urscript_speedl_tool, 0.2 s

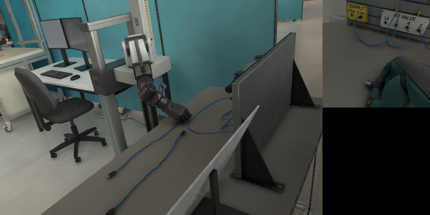R 26 597 1132, 30 88 36, 78 -1 -63, 0, tips 19 35 103, 19 58 103, 6 35 84, -8 31 76, -18 32 68. Base. Camera 592, -6 42 91, 99 15 0

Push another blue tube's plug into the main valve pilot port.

speedl(in_tool([0.018, -0.004, -0.035, 0.00, 0.00, 0.00]), a=5)
rq_move(254)
set_thumb([0.001, 0.010, -0.004])
set_index([0.001, -0.011, -0.004])
set_middle([0.000, -0.004, -0.011])
set_ring([0.001, -0.003, -0.010])
set_little([0.003, -0.002, -0.010])
set_base([0.000, 0.000, 0.00])
